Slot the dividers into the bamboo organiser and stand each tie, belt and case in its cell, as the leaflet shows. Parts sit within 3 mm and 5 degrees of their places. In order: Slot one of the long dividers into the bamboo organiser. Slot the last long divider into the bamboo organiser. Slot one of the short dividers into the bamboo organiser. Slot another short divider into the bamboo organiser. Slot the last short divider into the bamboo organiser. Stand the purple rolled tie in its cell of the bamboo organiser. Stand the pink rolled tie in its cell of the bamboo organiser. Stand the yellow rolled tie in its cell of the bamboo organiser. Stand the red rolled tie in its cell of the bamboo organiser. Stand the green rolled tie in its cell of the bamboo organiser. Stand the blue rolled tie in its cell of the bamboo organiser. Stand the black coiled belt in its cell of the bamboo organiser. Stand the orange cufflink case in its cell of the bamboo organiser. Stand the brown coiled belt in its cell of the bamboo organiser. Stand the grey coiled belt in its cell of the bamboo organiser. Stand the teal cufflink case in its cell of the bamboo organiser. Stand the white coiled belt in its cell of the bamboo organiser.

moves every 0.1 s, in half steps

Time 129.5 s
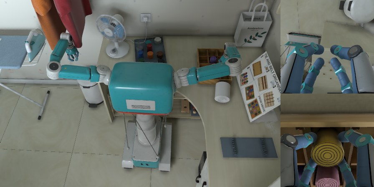C555 R636894584500600500425500434051t500468623i533500623m500532623r469500623e625816517 L345860588500600499425500566020t500517623i517500623m500483623r483500623e338811517

Rt500495500i505500500m500505500r494500500
Ri503500500
hold
hold
R500492500
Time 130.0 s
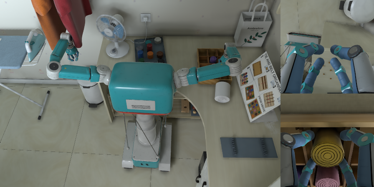C555 R636894585500600500425500434059t500463623i536500623m500536623r464500623e625816517 L345859588500600499425500566020t500517623i517500623m500483623r483500623e338811517

R499470499
R493450502
R461448516
R426458532500498500500
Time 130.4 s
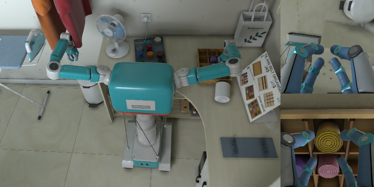C555 R632886586500600500425500434059t500463623i536500623m500536623r463500623e624814516 L345859588500600499425500566020t500517623i517500623m500483623r483500623e338811517

R405474543500496500500
R398486547
R396494548500498500500
R396494548500498500500
